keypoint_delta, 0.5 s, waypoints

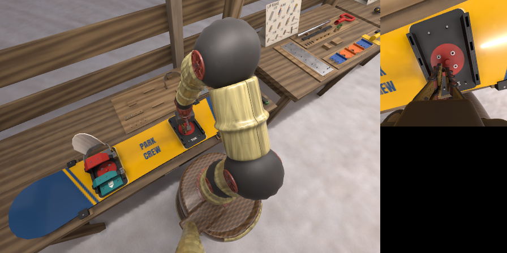R -25 806 418, 0 100 1, 96 0 29, 7. Base. Camera 867, 0 88 48, 100 0 0

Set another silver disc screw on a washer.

R499507499507499503494499499 B500500500
